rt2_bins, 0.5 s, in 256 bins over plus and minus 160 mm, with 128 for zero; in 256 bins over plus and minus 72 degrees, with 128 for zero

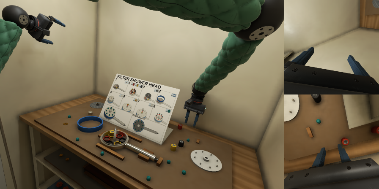R 563 -847 76, -9 6 -99, 56 83 0, 40. L 665 -44 473, 93 -30 -22, 0 58 -82, 110. Base. Camera -244 -488 486, 95 -6 -32, -2 -99 12

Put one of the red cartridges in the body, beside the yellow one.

0 149 155 118 127 128 126 163 128 128 128 128 128 128 0 128 128 128
